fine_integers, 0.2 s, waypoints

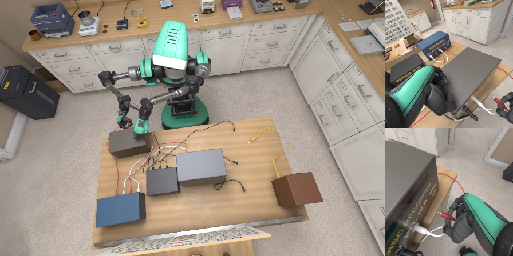R 502 -373 28, 40 31 -86, 11 -95 -29, 1, tips 18 35 106, 19 56 108, 6 46 62, -11 43 56, -23 42 51. L 604 -262 148, -11 -33 -94, -96 27 2, 14, tips 17 -27 106, 18 -67 108, 6 -43 75, -10 -40 67, -21 -39 60. Base. Camera 1073 79 1110, -43 0 -90, 10 99 -5
50246,-37281,2814,-27614,-697,-6021,116,1766,3455,10637,1862,5584,10805,643,4558,6190,-1063,4347,5593,-2262,4169,5065,60388,-26230,14837,17207,-22551,2793,1368,1697,-2650,10616,1759,-6710,10780,630,-4326,7465,-988,-4014,6662,-2142,-3894,5996,0,0,0

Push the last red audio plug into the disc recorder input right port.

50205,-37220,2841,-27613,-699,-6024,0,1819,4480,10129,2162,4485,10093,645,4556,6199,-1072,4355,5596,-2220,4166,5068,60586,-26102,14444,17240,-22539,2923,1376,1724,-2668,10615,1754,-6719,10784,631,-4328,7477,-991,-4019,6672,-2101,-3968,5953,-9,12,-1
